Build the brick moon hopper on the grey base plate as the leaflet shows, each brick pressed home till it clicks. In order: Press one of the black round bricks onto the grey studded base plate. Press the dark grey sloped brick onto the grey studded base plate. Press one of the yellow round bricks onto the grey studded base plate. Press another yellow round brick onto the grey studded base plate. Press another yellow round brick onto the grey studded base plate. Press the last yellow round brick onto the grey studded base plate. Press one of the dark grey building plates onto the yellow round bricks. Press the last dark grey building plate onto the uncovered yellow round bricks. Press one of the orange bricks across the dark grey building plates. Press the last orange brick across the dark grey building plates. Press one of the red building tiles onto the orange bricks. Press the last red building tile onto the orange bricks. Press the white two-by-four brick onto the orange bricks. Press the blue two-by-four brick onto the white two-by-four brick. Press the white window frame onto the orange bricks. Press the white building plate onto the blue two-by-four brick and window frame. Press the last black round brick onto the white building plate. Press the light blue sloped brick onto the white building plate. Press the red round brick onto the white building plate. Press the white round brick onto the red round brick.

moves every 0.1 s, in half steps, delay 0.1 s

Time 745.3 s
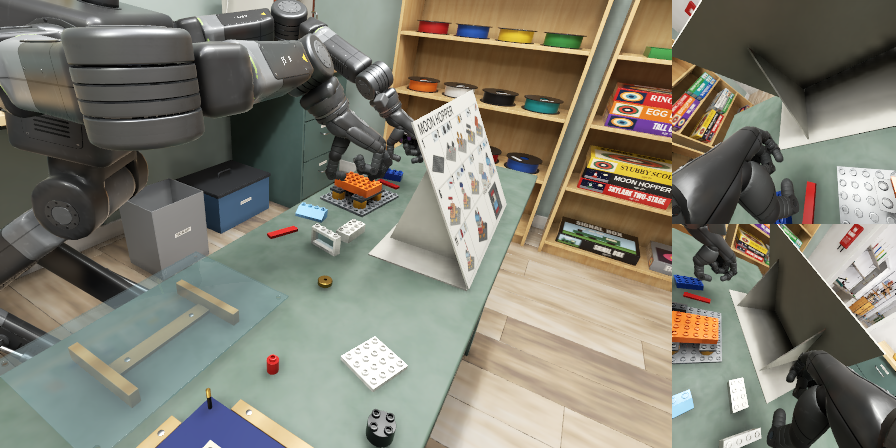C529 R515570413501600499598500518024t517519606i516574608m506543574r490540566l478539559e457520333 L552587490500600500400500503014t517474606i517433608m506456574r490460566l479461559e467513538

L495500497500432500500e527496448
L496500497500432500500
L496500497500432500500
L495502497500436500500
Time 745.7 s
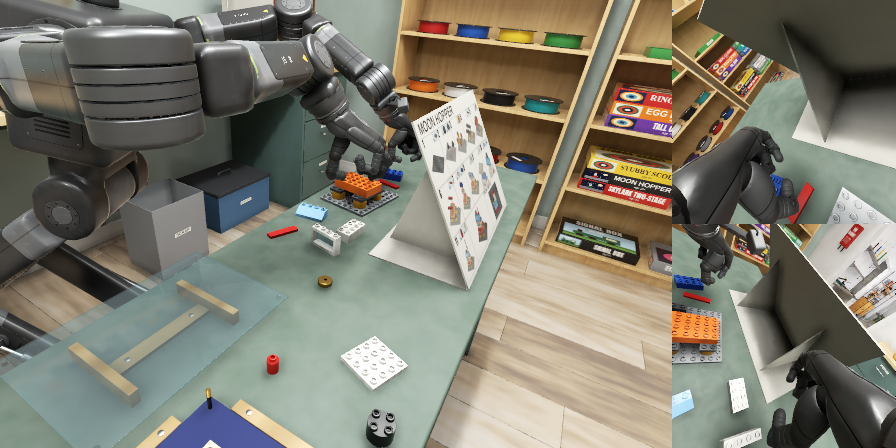C529 R515570413501600499598500518024t517519606i516574608m506543574r490540566l478539559e458520333 L552587490500600500410500457014t517474606i517433608m506456574r490460566l479461559e471510530

L495502497502446500500
L495502497500458500500
L496508497500474500500
L496518499
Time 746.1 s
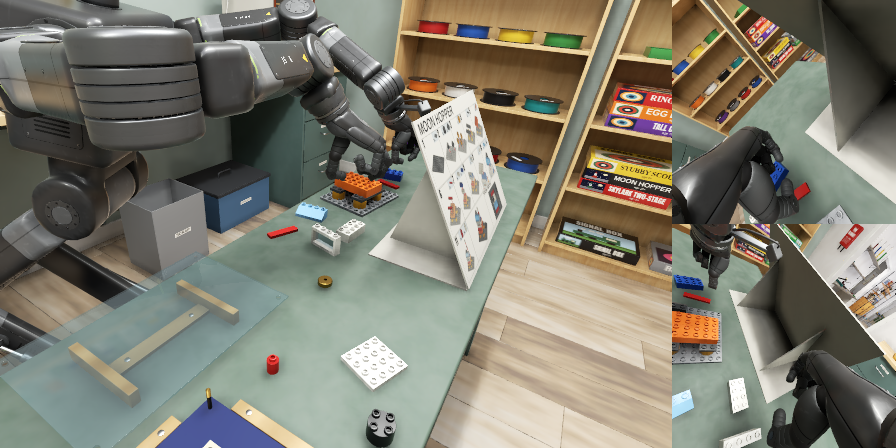C529 R515570413501600499598500518024t517519606i516574608m506543574r490540566l478539559e458520333 L551587490501600500430500429014t517474606i517433608m506456574r490460566l479461559e474512521

L496520499e509518487
L496518499500500500500
L496510497
hold
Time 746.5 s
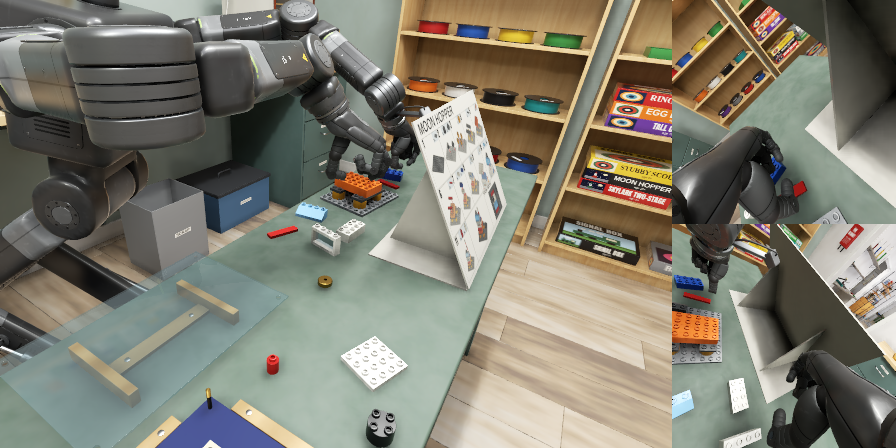C529 R515570413501600499598499518024t517519606i516574608m506543574r490540566l478539559e458520333 L551591490500600500432500427014t517474606i517433608m506456574r490460566l479461559e475513519

hold
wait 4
L496492497t500495500i500505500
L496482497
L496464499500508500500i500505500
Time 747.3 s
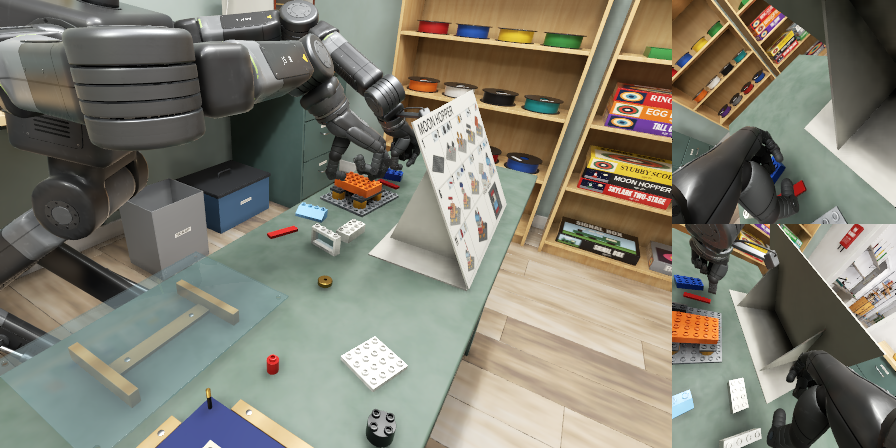C529 R515570413501600499598500518024t517519606i516574608m506543574r490540566l478539559e458520333 L551591490500600500432500427013t517473606i517433608m506456574r490460566l479461559e475513519

L494452501500520500500i500505500
L489454502500538500500t500499500i500505500
L485470503502552500500t500498500i500505500e478486551
L485486505500560500500t500497500i500505500e474494558
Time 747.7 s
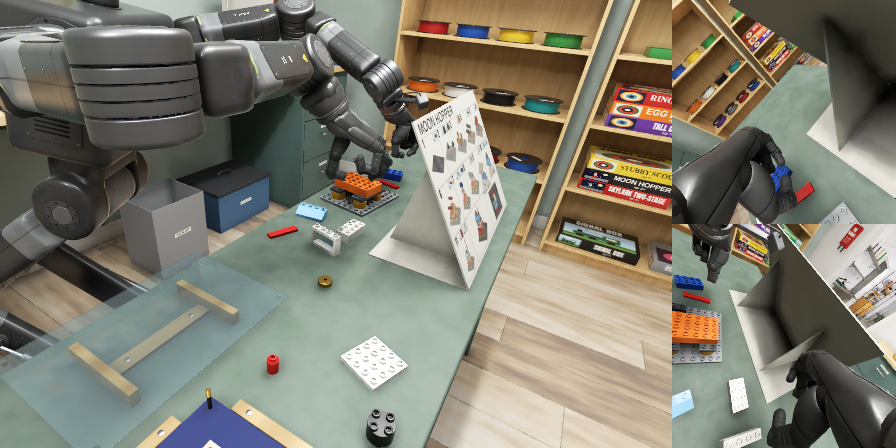C529 R515570413501600499598499518024t517519606i516574608m506543574r490540566l478539559e458520333 L551583491500600500423500437005t517468606i518440608m506456574r490460566l479461559e473509524

L485494505500564500500t500497500i500505500e474506560
L485500505500568500500t500497500i501505500e473518562
L485500505500568500500t500497500i501505500e473516556
L483502505500568500500t500497500
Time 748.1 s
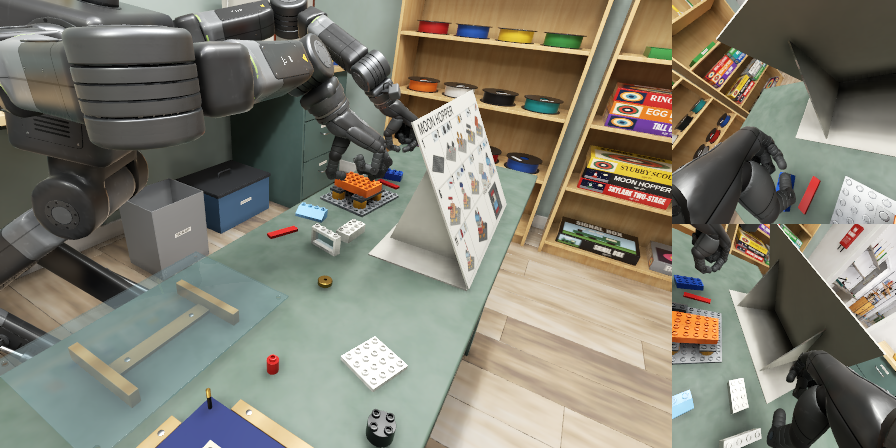C529 R515570413501600499598499518024t517519606i516574608m506543574r490540566l478539559e457520333 L548581492500600500403500476000t517465606i519446608m506456574r490460566l479461559e466507536

L483500503498568500500t500497500
L483500503498566500500t500497500i500501499
L485504505500560500500t500496500
L487514504500548500500t500495500
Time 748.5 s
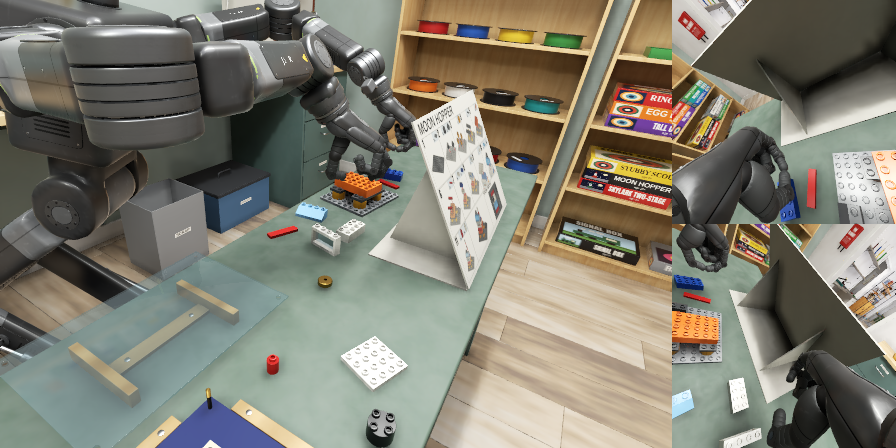C529 R515570413501600499598500518024t517519606i516574608m506543574r490540566l478539559e457520333 L545581493500600500402500522000t517462607i519449608m506456574r490460566l479461559e461511546

L490530500500534500500t500499499i500502499
L492548498500518500500t501498498i501503498m500500497r500500498l500500498e508536500
L494558499r500500497e512530492
L495550497m500500497r500500497l501500497e512530492
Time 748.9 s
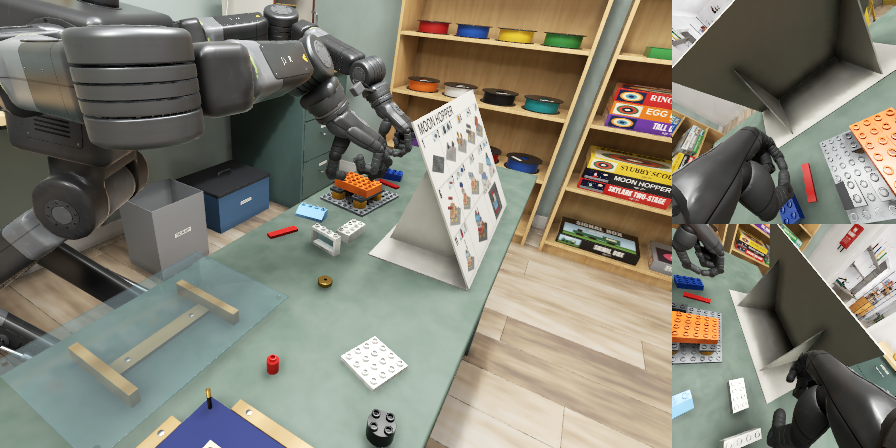C529 R515570413501600499598499518024t517519606i516574608m506543574r490540566l478539559e458520333 L544586494500600500411500546000t517460607i519449608m506456574r490460566l478461559e460516549

L495530495i500503499m500500497r500500497l501499498e509526494
L495516497t500498499m500500497e507520495
Lr500499498l500499499
Ll500500499
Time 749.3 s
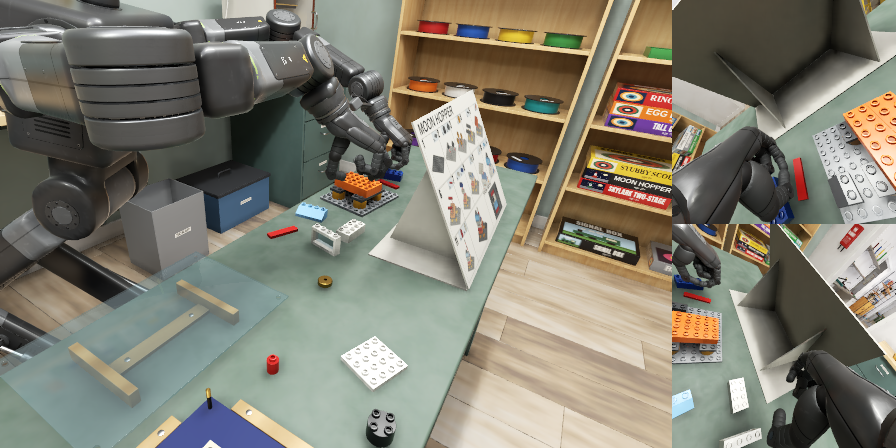C529 R515570413501600499598500518024t517519606i516574608m506543574r490540566l478539559e458520333 L544593494500600500411500546000t518460606i520449608m506456569r490460562l479460556e461519548

hold
hold
Lt500498499i500502499
hold
Li500501499
Lt501499499
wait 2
L495514497t500498499
L495530497
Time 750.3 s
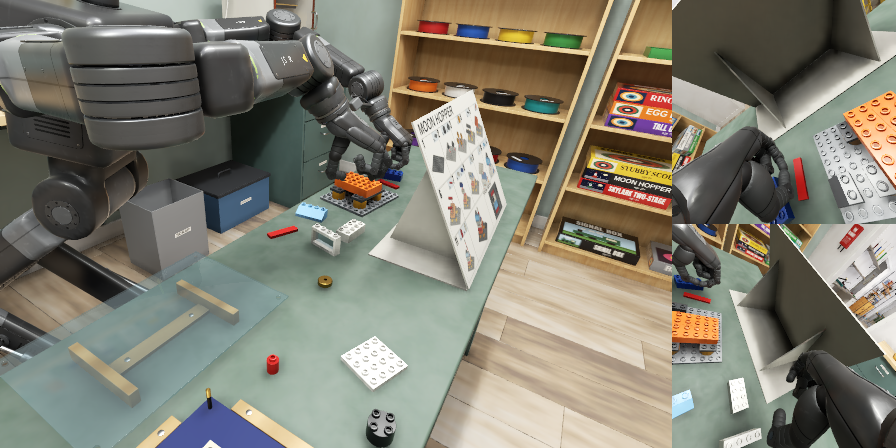C529 R515570413501600499598500518024t517519606i516574608m506543574r490540566l478539559e458520333 L544593494500600500411500546000t518461606i519449608m506456569r490459561l478460555e461519548

L495542497
L496542497
L495536497
L495530497
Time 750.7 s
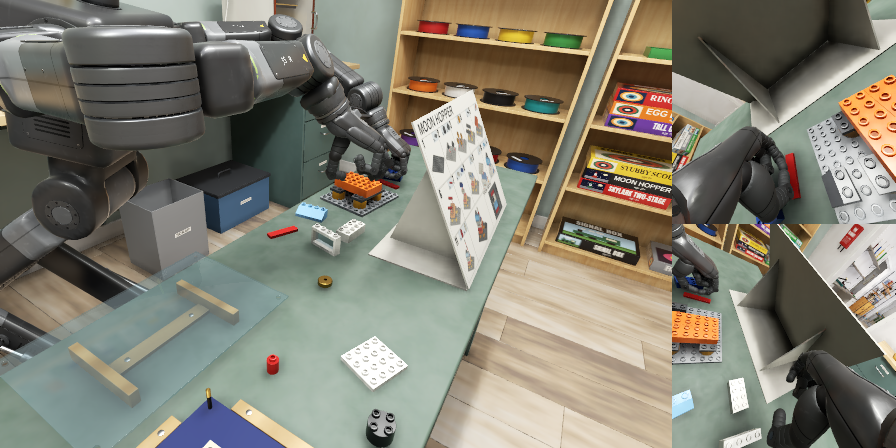C529 R515570413501600499598500518024t517519606i516574608m506543574r490540566l478539559e458520333 L544601494500600500411500546000t517461606i519449608m506456569r490459561l478460555e462522547

L495522497
L496518497
L501512494
L508512491t501496498i501502499m500500499r500500499l500500499
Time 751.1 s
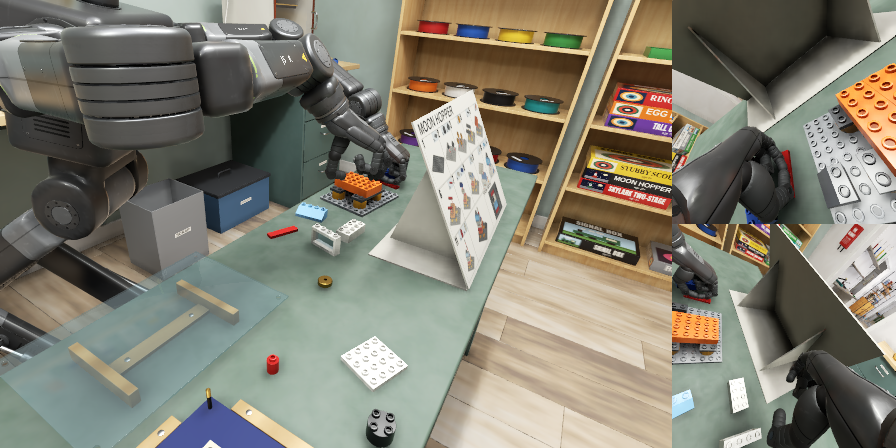C529 R515570413501600499598499518024t517519606i516574608m506543574r490540566l478539559e457520333 L544604494500600499411501546000t517461606i520450606m506456568r490459561l478460555e463525547

L522510484m500500498r500499498l500499498e522518470
L533510480i500503500m500500497e528522461
L531510480502502500500i500503500r500499498e526524462
L517510485
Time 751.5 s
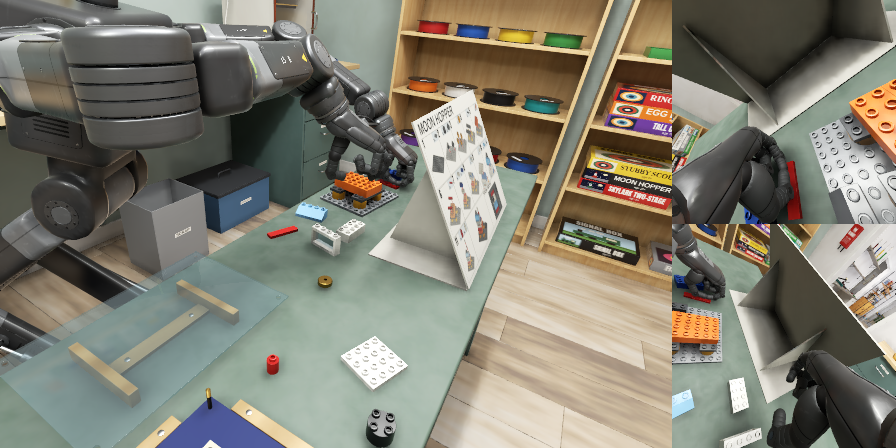C529 R515570413501600499598500518024t517519606i516574608m506543574r490540566l478539559e458520333 L550604491500600499411501546000t518461605i520451606m506456566r490458559l478459553e466526542

Lm500499499l500500499
L497508495r500500499
L495498497
L495484497i500502499
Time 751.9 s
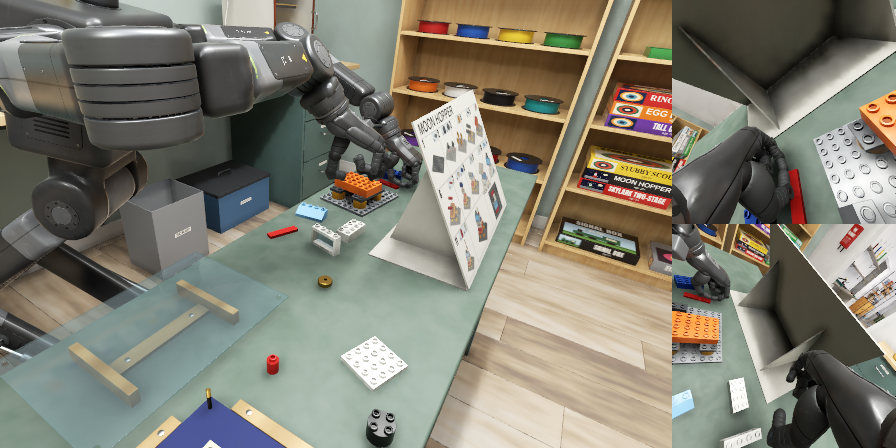C529 R515570413501600499598499518024t517519606i516574608m506543574r490540566l478539559e458520333 L552604490500600500412500547000t518461605i520451607m506455565r490458558l478459552e468527540

L495468497t500499500i499498500m500501502r500500502l501500501
L495456497t500507502i499489501m500501505r500500504l501501504
L495468497t500510499i498484500m500501508r500503505l501502506
Lt500512501i498486501r500502506
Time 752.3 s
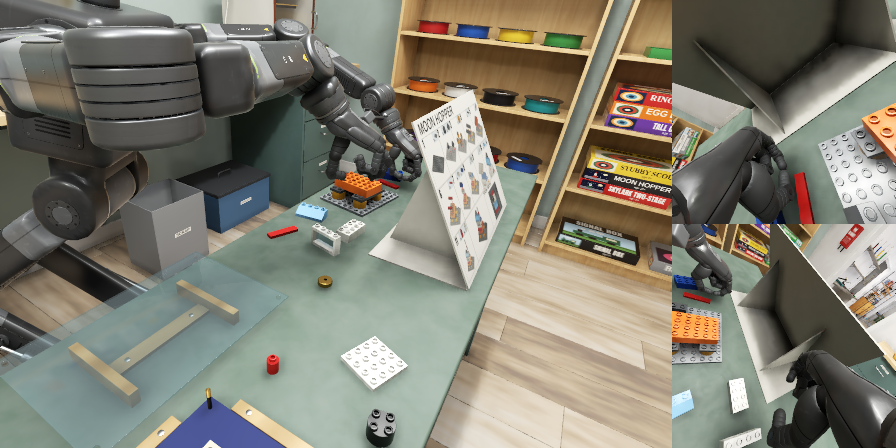C529 R515570413501600499598499518024t517519606i516574608m506543574r490540566l478539559e458520333 L552598490500600500412500547000t517464607i519444608m506456568r490458561l479460555e467524541

Lm500500505l500501504
Lt500504501l500500502
Li500499500
L495496497r500500501
L495488497
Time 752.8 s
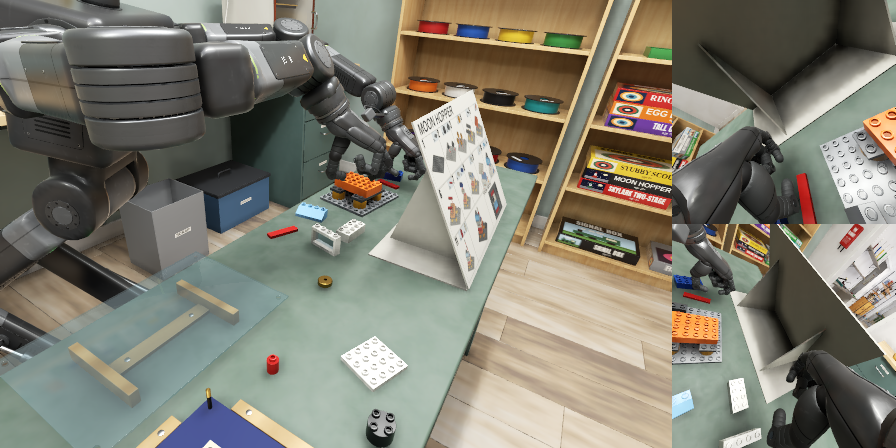C529 R515570413501600499598500518024t517519606i516574608m506543574r490540566l478539559e458520333 L552598490500600500412500547014t518474607i517433608m506456574r490460565l479461560e467524541

L495474497500494500500
L495456497500486500500
L495452497500472500500e502466490
L495462497500456500500e506460481
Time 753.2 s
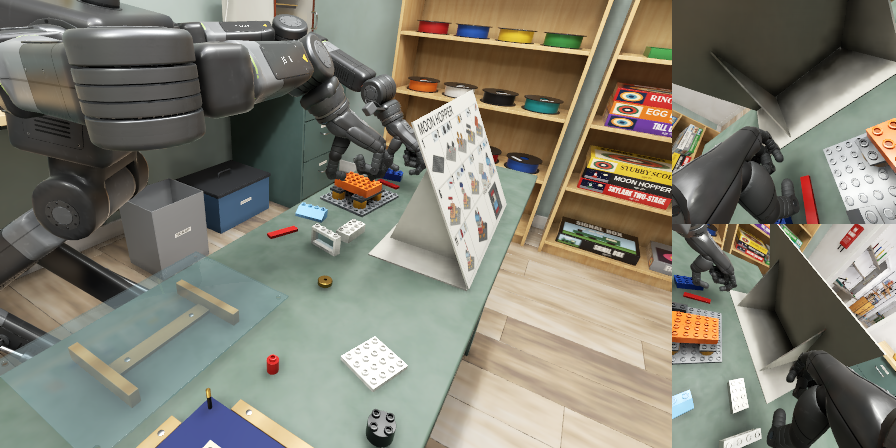C529 R515570413501600499598500518024t517519606i516574608m506543574r490540566l478539559e458520333 L552593490500600500410500543014t518474607i517433608m506456575r490460566l479461560e466521541

L495476495502444500500e510464471
L495492497502436500500e514488472
L495498497500432500500e518506471
L495502497500432500500
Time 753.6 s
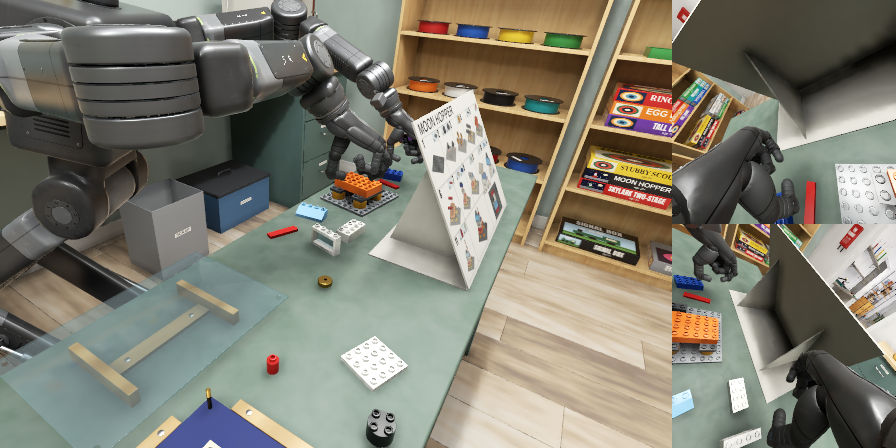C529 R515570413501600499598499518024t517519606i516574608m506543574r490540566l478539559e457520333 L552587490500600500400500509014t518474607i517432608m506456575r490460566l479461560e467512538

L495500497500432500500
L495502497500432500500
L496500497500432500500
L496500497502436500500e526512442
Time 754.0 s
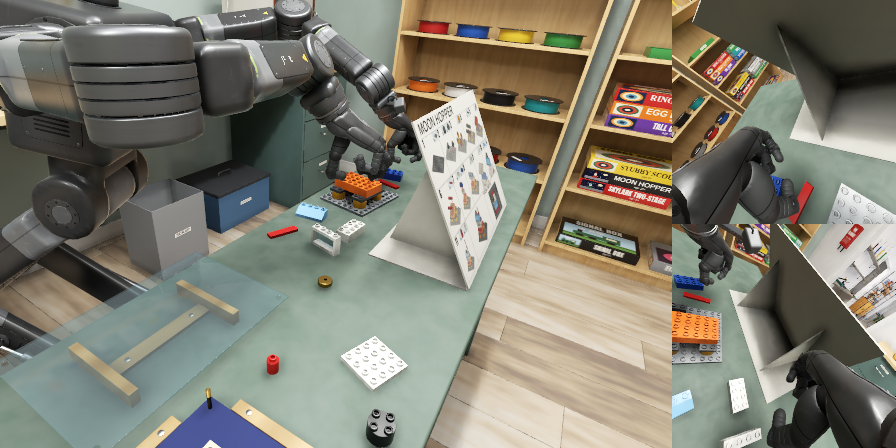C529 R515570413501600499598500518024t517519606i516574608m506543574r490540566l478539559e457520333 L551587490500600500407500462014t518474607i517432608m506456575r490460566l479461560e471512530

L495502497502446500500
L495502497500460500500
L496508499500474500500
L496516499
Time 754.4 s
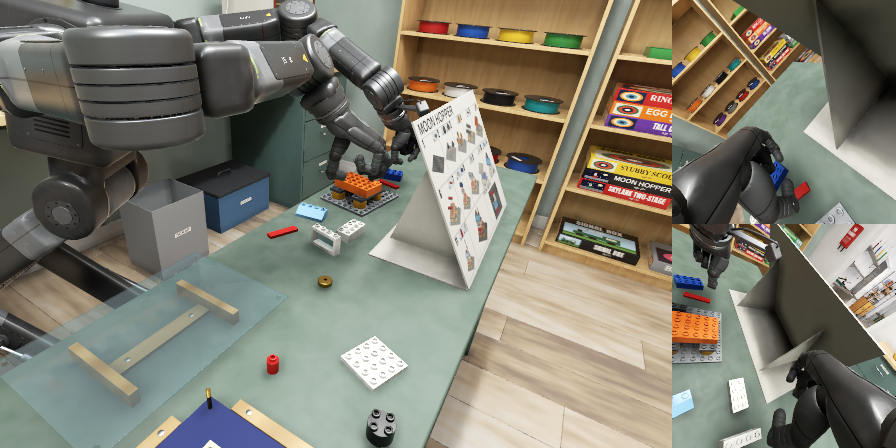C529 R515570413501600499598500518024t517519606i516574608m506543574r490540566l478539559e458520333 L551587490500600500428500430014t518474607i517432608m506456575r490460566l479461560e474513521

L496522499502496500500
L496518497
L498510498
hold
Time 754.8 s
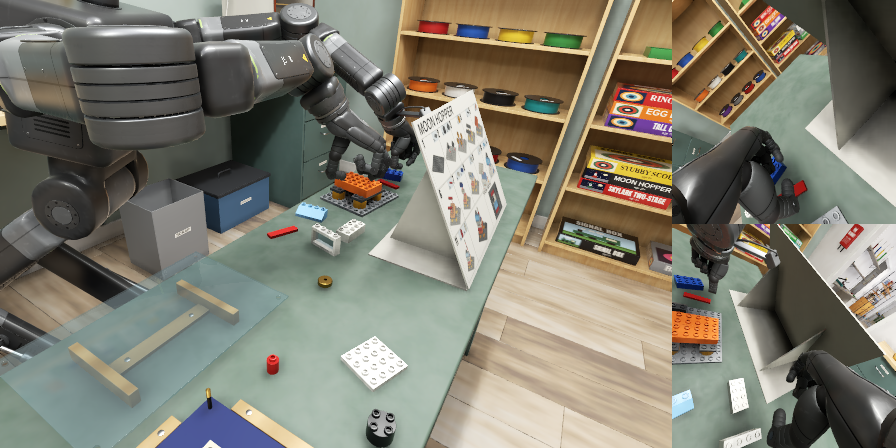C529 R515570413501600499598500518024t517519606i516574608m506543574r490540566l478539559e458520333 L551591490500600500432500426014t518474607i517432608m506456575r490460566l479461560e475515519

hold
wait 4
L496494497t500495500i501505500e501500494
L496484499500502500500
L494464499500510500500i500505500
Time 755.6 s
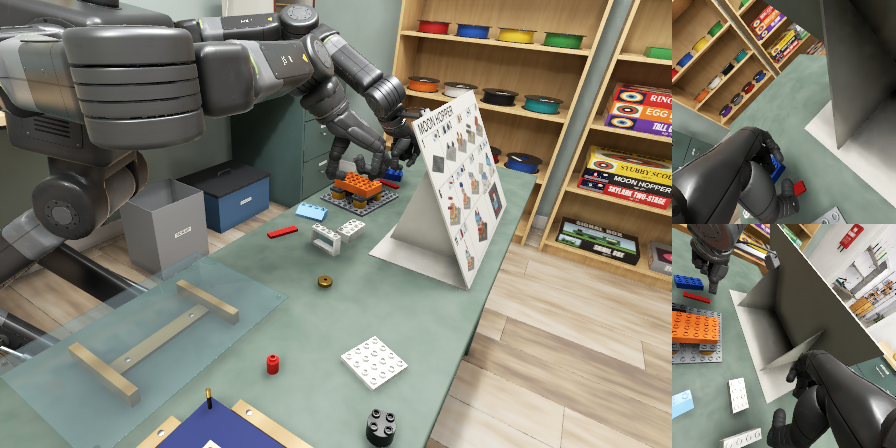C529 R515570413501600499598500518024t517519606i516574608m506543574r490540566l478539559e458520333 L551591490500600500432500427013t518473607i518433608m506456575r490460566l479461560e475515519

L492452500500520500500t500498500i500505500
L489454502500536500500i500505500
L485470503500550500500t500498500i501506500
L485486505500560500500t500497500i501506500e474496560
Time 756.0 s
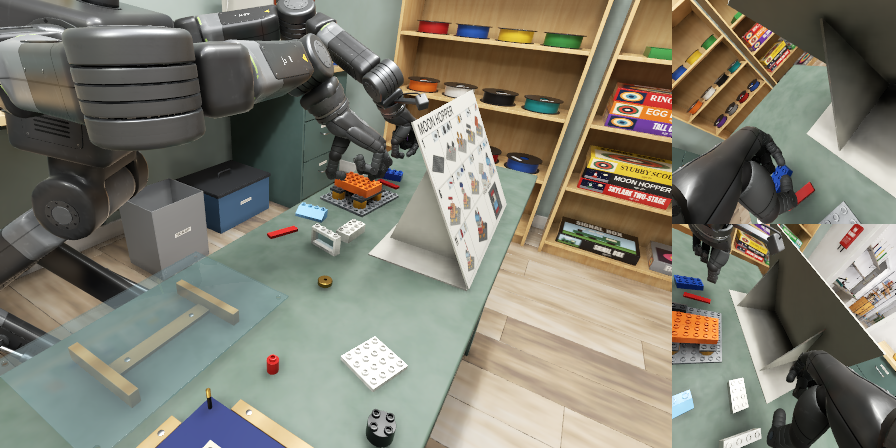C529 R515570413501600499598499518024t517519606i516574608m506543574r490540566l478539559e458520333 L550583490500600500423500437005t518468607i518440608m506456575r490460566l479461560e473510524

L485494505500566500500t500496500i501506500e471506564
L485500505500568500500t500496499i501505499e472512560
L483502505498568500500t500497499e473516556
L483500505498568500500t500497500e473520552
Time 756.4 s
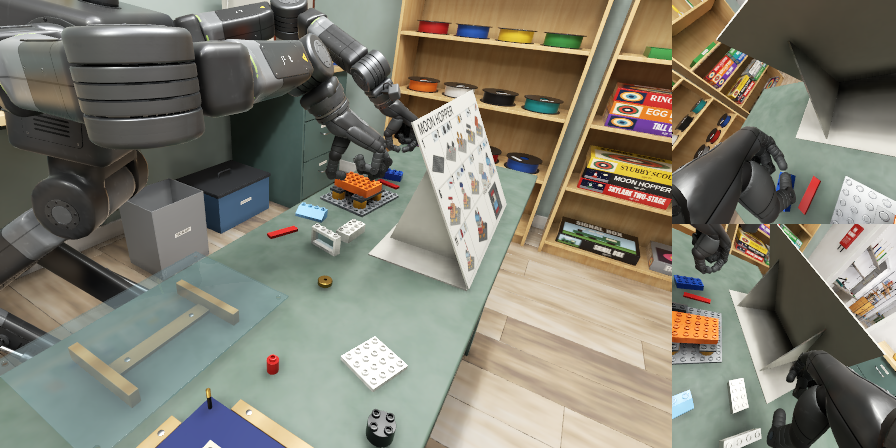C529 R515570413501600499598499518024t517519606i516574608m506543574r490540566l478539559e458520333 L548581492500600501403500476000t518464607i519447608m506456575r490460566l479461560e467508536

L483498503500568500500t500497500
L483500503500566500500t500496500
L485502503500560500500t500495500
L487514504500546500500t500499499
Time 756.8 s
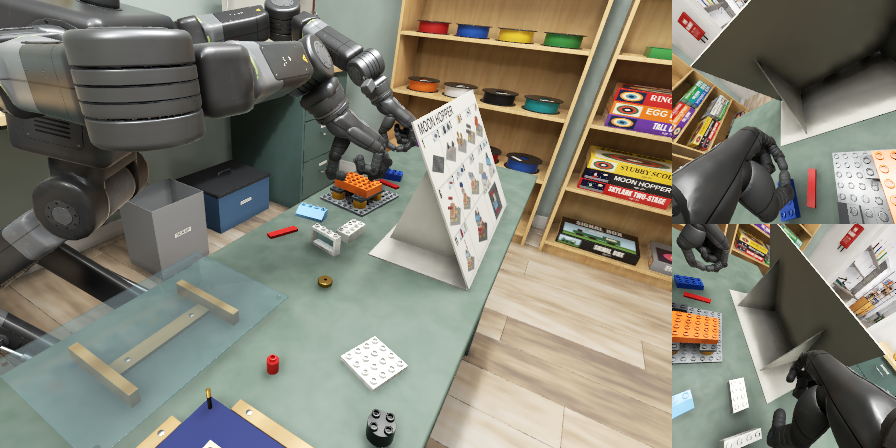C529 R515570413501600499598500518024t517519606i516574608m506543574r490540566l478539559e458520333 L545581493500600500403500523000t518461607i520448608m506456575r490460566l479461560e461511546

L489530502500532500500t500498498i500503498m500500498r500499498l500500498
L492550498500518500500i500504498m500500497r500500497e509534498
L494558499500508500500m500500497r500500497l501500497
L495548497m500500497r500500497l501499498
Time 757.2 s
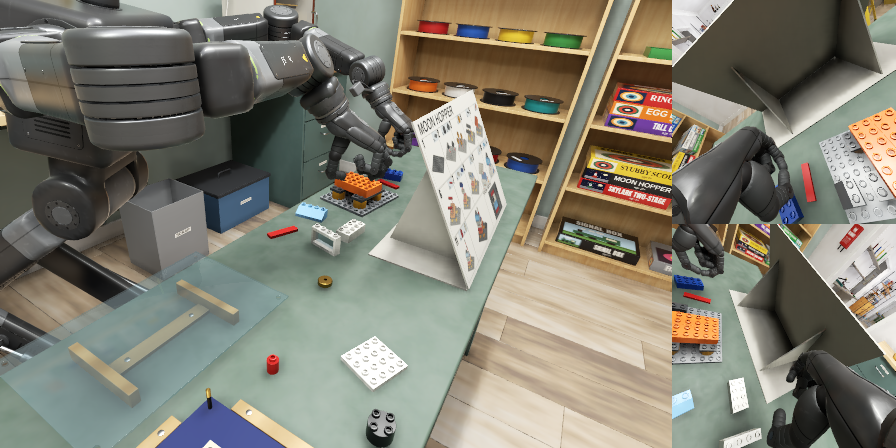C529 R515570413501600499598500518024t517519606i516574608m506543574r490540566l478539559e458520333 L544586494500600500411500546000t517460606i519449607m507456573r490460564l478461558e460517549

L495532497m500500497l500499498
L496514497m500500497r500499498
L495506497l500500499
Li500502499
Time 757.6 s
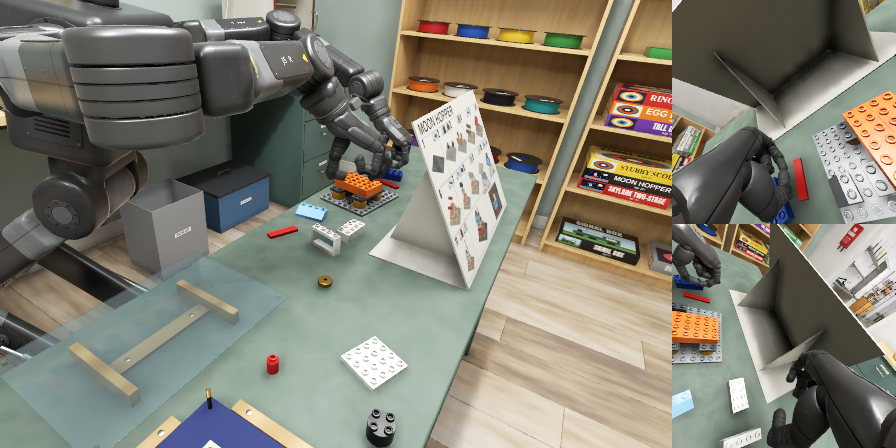C529 R515570413501600499598500517024t517519606i516574608m506543574r490540566l478539559e457520333 L544593494500600500412500547000t517460606i519449607m507456569r490460562l478460556e461520548

hold
Li500501499
Lt500498499
hold
hold
Lt501499499
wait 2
L496514497
L498528500
L496540499
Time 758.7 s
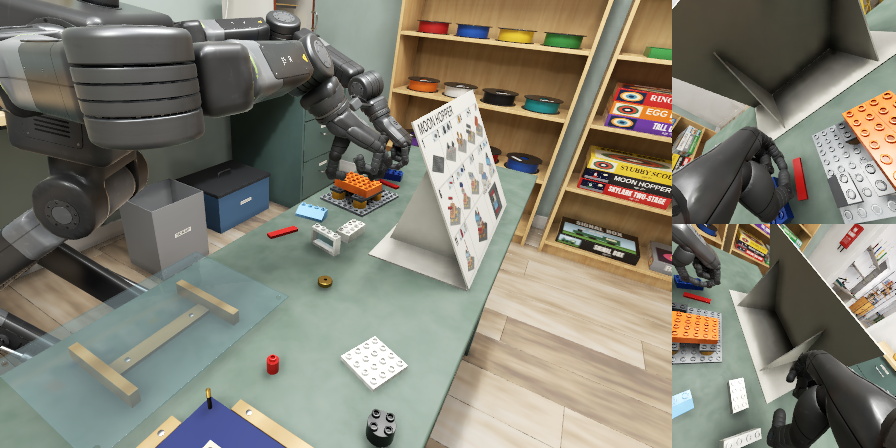C529 R515570413501600499598499518024t517519606i516574608m506543574r490540566l478539559e457520333 L544594494500600500412500547000t518461606i519449607m507456568r490459561l479460555e461520548

L496542497t500498499
L495538497
L495530497
L495522497
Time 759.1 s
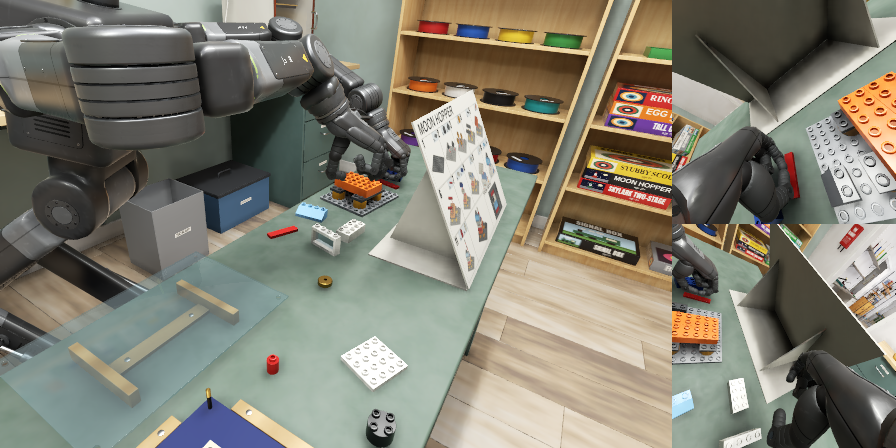C529 R515570413501600499598500518024t517519606i516574608m506543574r490540566l478539559e457520333 L544602494500600500412500547000t518461606i519449607m507456568r490459561l479460555e462524547

L495518497
L501512494
L508510489t500497499i500502500
L522510484i500502500m500500498r500499498l500499499
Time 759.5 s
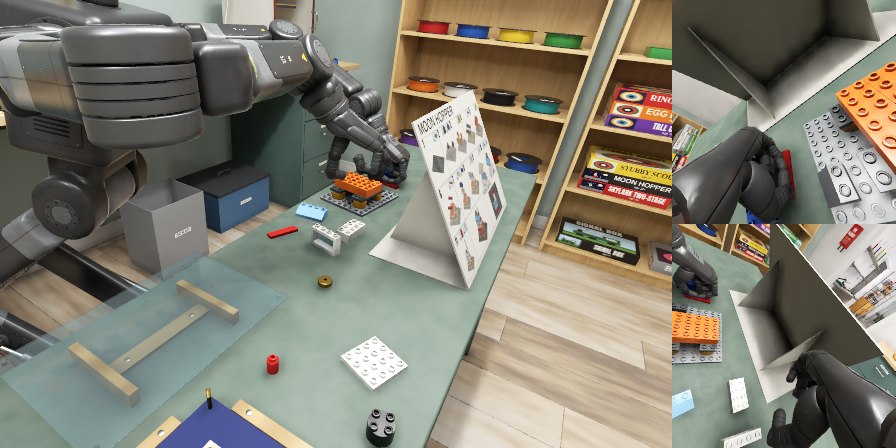C529 R515570413501600499598499518024t517519606i516574608m506543574r490540566l478539559e457520333 L544604494500600500412500547000t517461605i520450606m507456568r490459561l479460555e463526547

L533510480t501496499i501503500l500499498e528520461
L530510481m500500497r499499498
L519510485m500499498r499499498l500500498
L506510491i500502499
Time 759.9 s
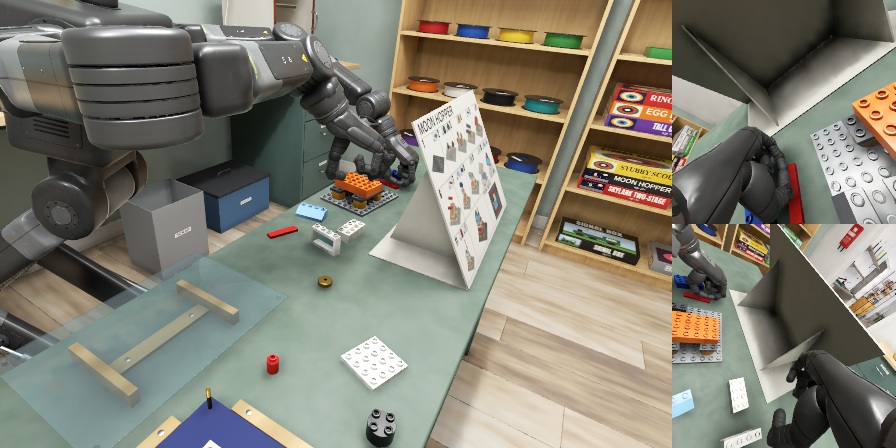C529 R515570413501600499598500518024t517519606i516574608m506543574r490540566l478539559e458520333 L551604491500600499412500547000t518461605i520451606m507456566r490458559l478459553e467527541

L497506495
L495496497
L495484497
L495468497t501500500i499498500m500501502r500501501l501500501
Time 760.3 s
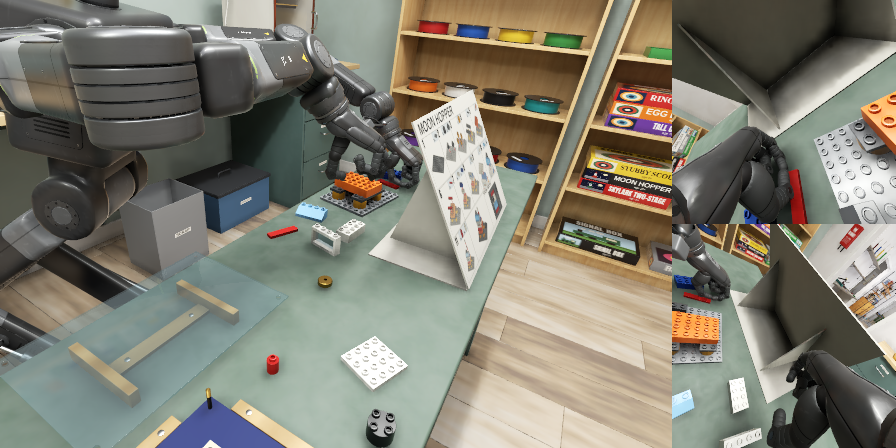C529 R515570413501600499598500518024t517519606i516574608m506543574r490540566l478539559e458520333 L552604490500600500412500547000t517461605i520450607m507455565r490457558l478459552e468527540

L495456497t500507501i498490501m500501505r500500502
L493468496t500511501i498484501m500500506r500501505l500501504
L495486497t499512501i498486501l500501504
Li499492500m499500505r500500504
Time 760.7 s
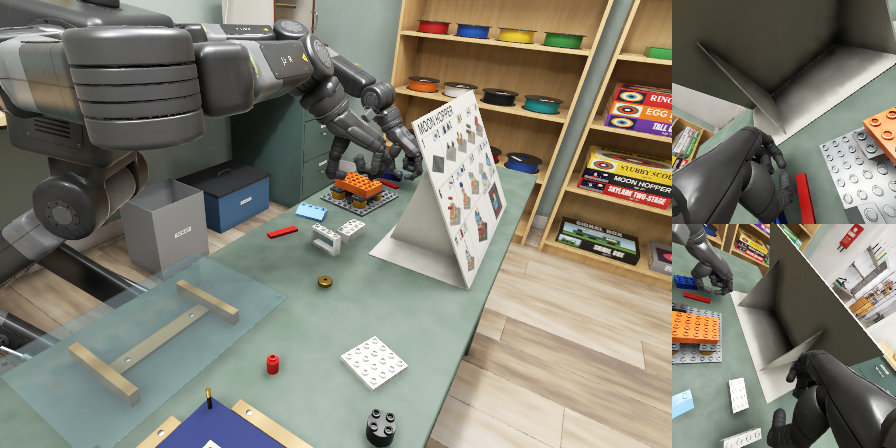C529 R515570413501600499598499518024t517519606i516574608m506543574r490540566l478539559e458520333 L552598490500600500412500547003t518466606i518441608m507456569r490458560l478460554e467524541

Lr500500502
Lr500500502l501500502
L495496497m500500501
L495490497
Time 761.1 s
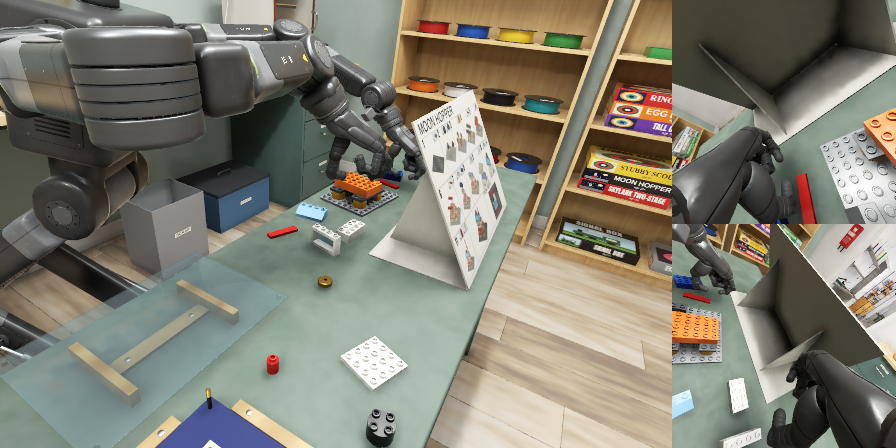C529 R515570413501600499598500518024t517519606i516574608m506543574r490540566l478539559e458520333 L552598490500600500412500547014t517474607i517433608m506456574r490459564l478460557e467524541

L496474497500494500500r500501501l500500501
L496456497500486500500e501478494
L495450497500472498500r500501501e502462490
L493460496502458500500
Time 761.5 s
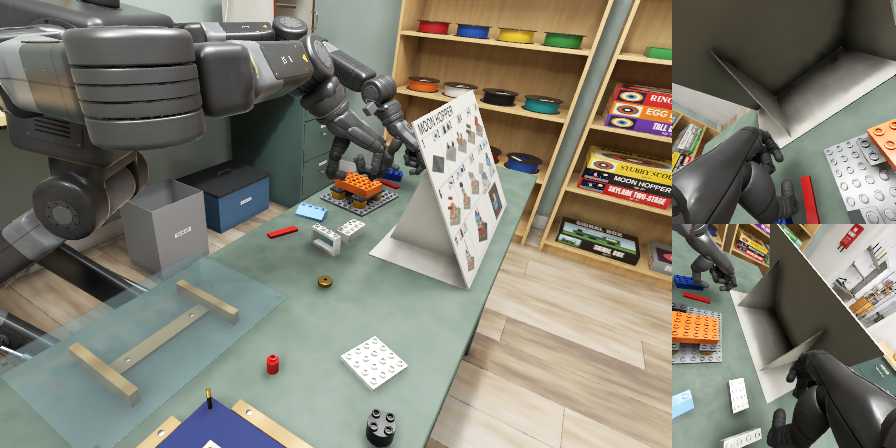C529 R515570413501600499598500518024t517519606i516574608m506543574r490540566l478539559e458520333 L552593490500600500410500543014t517474607i517432608m506456574r490459565l478461559e466521541

L493480496502444500500
L496492497500436500500
L496498497500434500500
L495500497500432500500e521492457
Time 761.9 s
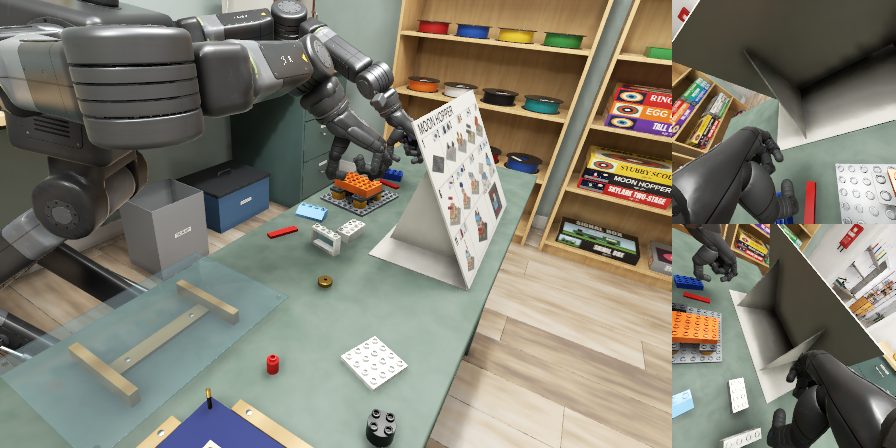C529 R515570413501600499598500517024t517519606i516574608m506543574r490540566l478539559e457520333 L552587490500600500400500509014t517474607i517432608m506456574r490460566l478461559e467513538

L495500497500432500500
L495500497500432500500
L495502497500432500500e525508444
L495502497500436500500
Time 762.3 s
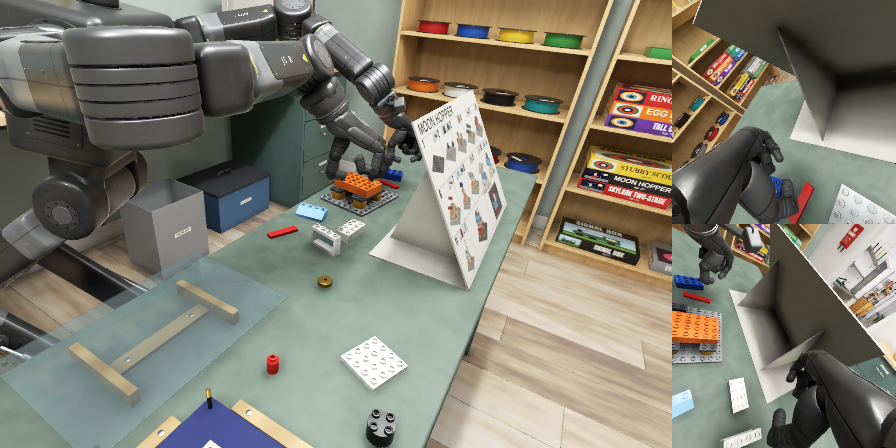C529 R515570413501600499598500518024t517519606i516574608m506543574r490540566l478539559e458520333 L552587490500600500407500463014t517474607i517432608m506456574r490460566l478461559e471510529

L495502497502444500500
L496504497502458500500
L496508497500474500500
L496516499
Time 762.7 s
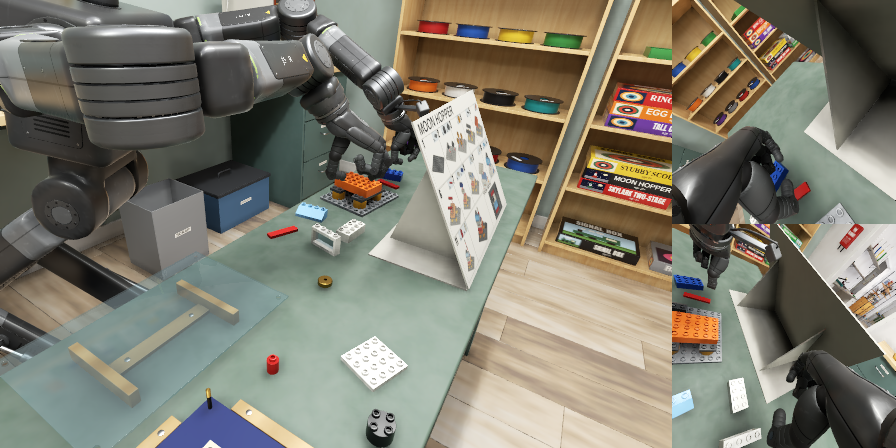C529 R515570413501600499598500518024t517519606i516574608m506543574r490540566l478539559e458520333 L551587490500600500428500430014t517474607i517432608m506456574r490460566l478461559e474511520

L496520499
L496518499
L496510497
hold
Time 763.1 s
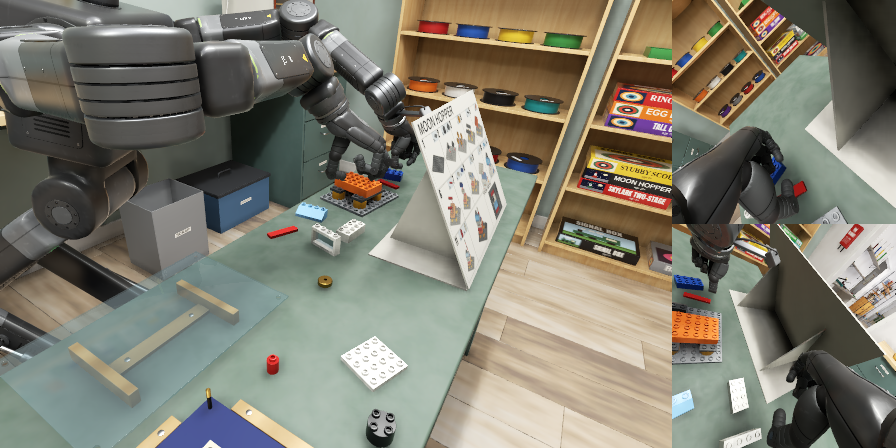C529 R515570413501600499598500518024t517519606i516574608m506543574r490540566l478539559e458520333 L551591490500600500432500427014t517474607i517432608m506456574r490460566l478461559e475513519

hold
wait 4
L496494499t500495499i500505500
L496484499
L496464499500508500500i501505500e495484507
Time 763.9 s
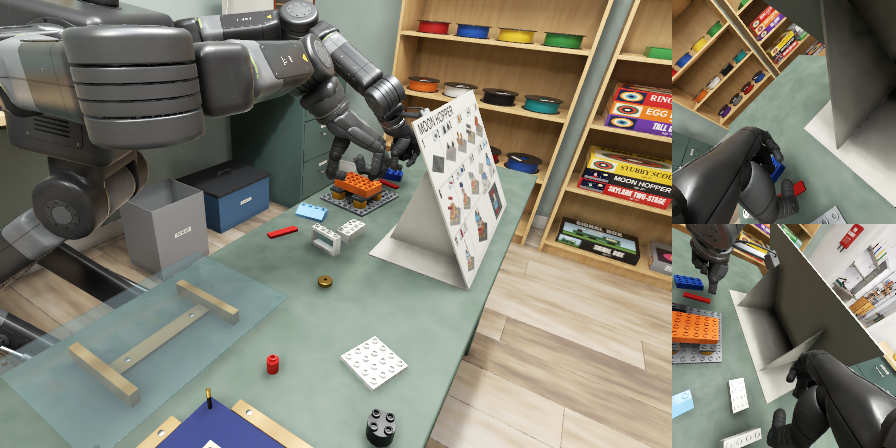C529 R515570413501600499598500518024t517519606i516574608m506543574r490540566l478539559e458520333 L551591490500600500432500427013t517473607i517433608m506456574r490460566l478461559e475513519

L494450499500520500500i501505500
L489454502500536500500t501499500i501505500
L487468504500552500500t500498501i500505500
L485486505500562500500t500497501i500505500
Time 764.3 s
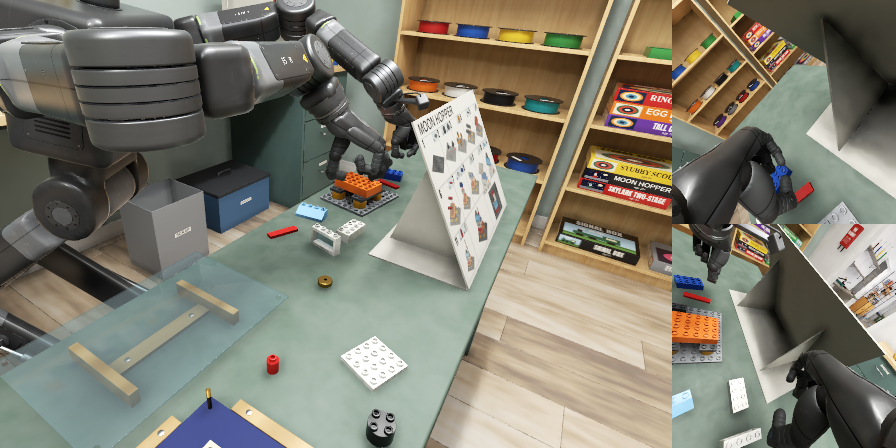C529 R515570413501600499598500518024t517519606i516574608m506543574r490540566l478539559e458520333 L551583490500600500423500436005t517469606i518440608m506456574r490460566l478461559e473508523

L485494505500566500500t500496500i500505500e474504560
L483500505500568500500t500496500i501505500
L483500505500568500500t500497499i501505499
L482502507500568500500t500497499
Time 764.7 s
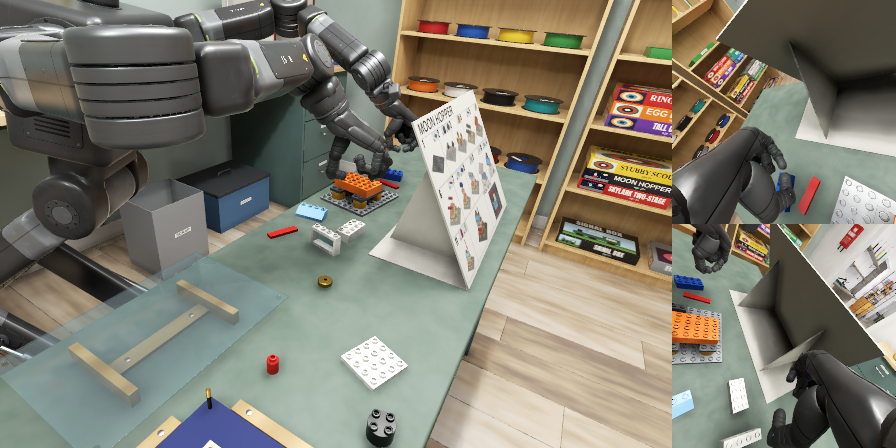C529 R515570413501600499598499518024t517519606i516574608m506543574r490540566l478539559e457520333 L548581492500600500403500476000t517465607i519446608m506456574r490460566l478461559e466506535

L485500505500566500500t500497500
L485500505500564500500t500497500i500501500e483526535
L485504503500560500500t500496500e489530526
L487514502498548498500t500495500e494538521
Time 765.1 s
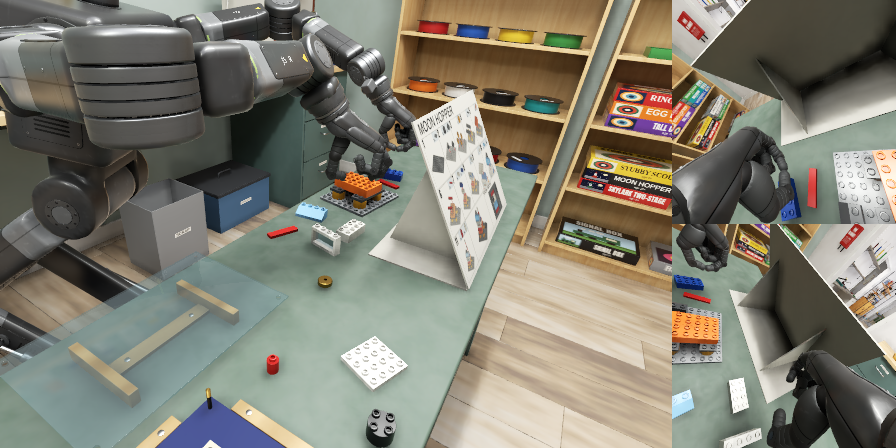C529 R515570413501600499598500518024t517519606i516574608m506543574r490540566l478539559e458520333 L545581493500600500402499522000t517462607i519448608m506456574r490460566l478461559e461510545

L488528500498534500500t500499499i500502499m500500499e499544514
L490548500500518500500t500498498i500503498m500500497r500500498l501500498e508540502
L494558499t501498498r500500497
L495550497m500500497r500500497l500500497
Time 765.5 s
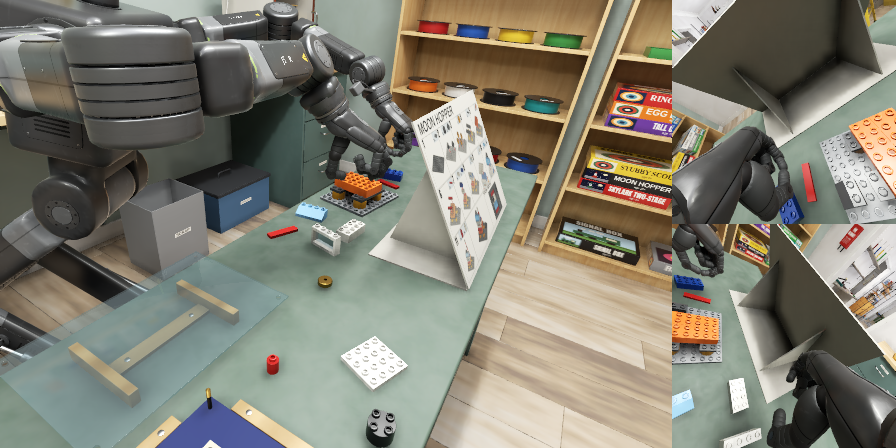C529 R515570413501600499598499518024t517519606i516574608m506543574r490540566l478539559e457520333 L544586494500600499411500546000t517460606i519448608m506456573r490460565l479461559e460515549

L495532497m500500497r500500497
L495514497r500499498l500499498
Lm500500498r500499498
hold
